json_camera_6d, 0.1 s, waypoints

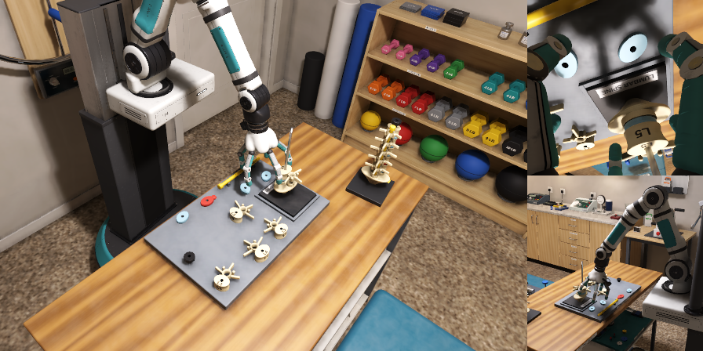R 5 -22 1227, 13 78 61, 92 14 -36, 140, tips 0 -78 147, 74 -24 147, 46 63 147, -45 63 146, -74 -24 147. Base. Camera 921, 8 -73 -68
{"arm": {"position": [0.005, -0.022, 1.227], "rotation": [0.368, -0.609, 0.702, 0.921, 0.138, -0.364], "gripper": 0.140, "thumb": [0.000, -0.078, 0.147], "index": [0.074, -0.024, 0.147], "middle": [0.046, 0.063, 0.147], "ring": [-0.045, 0.063, 0.146], "little": [-0.074, -0.024, 0.147]}, "base": [0.000, 0.000, 0.000]}

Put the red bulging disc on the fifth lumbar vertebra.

{"arm": {"position": [0.005, -0.022, 1.227], "rotation": [0.368, -0.609, 0.702, 0.921, 0.137, -0.364], "gripper": 0.139, "thumb": [0.000, -0.078, 0.147], "index": [0.074, -0.024, 0.147], "middle": [0.045, 0.063, 0.146], "ring": [-0.045, 0.063, 0.146], "little": [-0.074, -0.024, 0.147]}, "base": [0.000, 0.001, 0.000]}
